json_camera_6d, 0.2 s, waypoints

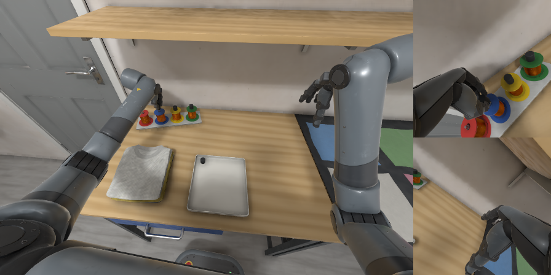R 325 -86 485, 0 66 75, 15 -74 65, 96, tips 17 -13 122, 29 106 123, 6 107 125, -18 107 121. L -246 -163 792, 0 66 75, -7 75 -66, 12, tips 17 -32 123, 25 -61 124, 6 -60 124, -14 -42 57. Base. Head 9 49. Camera 1401, 0 -66 -75
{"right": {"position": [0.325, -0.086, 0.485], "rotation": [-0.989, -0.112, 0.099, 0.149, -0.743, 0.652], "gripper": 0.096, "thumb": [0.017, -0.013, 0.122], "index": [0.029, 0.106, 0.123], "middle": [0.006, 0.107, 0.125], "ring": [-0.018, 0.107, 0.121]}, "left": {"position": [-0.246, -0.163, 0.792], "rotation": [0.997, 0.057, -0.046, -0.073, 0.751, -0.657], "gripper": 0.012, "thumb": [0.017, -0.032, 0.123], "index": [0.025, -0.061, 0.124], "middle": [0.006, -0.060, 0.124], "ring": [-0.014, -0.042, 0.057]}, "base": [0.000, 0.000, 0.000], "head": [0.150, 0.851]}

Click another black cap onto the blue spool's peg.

{"right": {"position": [0.325, -0.086, 0.486], "rotation": [-0.989, -0.112, 0.099, 0.149, -0.743, 0.652], "gripper": 0.096, "thumb": [0.017, -0.013, 0.122], "index": [0.029, 0.106, 0.124], "middle": [0.006, 0.107, 0.125], "ring": [-0.018, 0.107, 0.121]}, "left": {"position": [-0.247, -0.158, 0.798], "rotation": [0.997, 0.056, -0.046, -0.073, 0.751, -0.656], "gripper": 0.000, "thumb": [0.020, -0.059, 0.112], "index": [0.024, -0.047, 0.119], "middle": [0.006, -0.046, 0.118], "ring": [-0.013, -0.042, 0.057]}, "base": [0.000, 0.000, 0.000], "head": [0.153, 0.851]}
